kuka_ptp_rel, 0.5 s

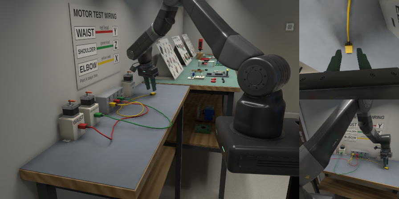R joints 42 59 64 -18 57 98, 452 -508 43, -16 -20 -97, 77 -64 0, 35. Torso joints 488. Camera 332 744 362, 10 -95 -29, -99 -10 -1

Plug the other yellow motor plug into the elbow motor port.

PTP_REL {A1 0.51, A2 2.23, A3 -0.16, A4 -0.45, A5 -1.55, A6 1.94}
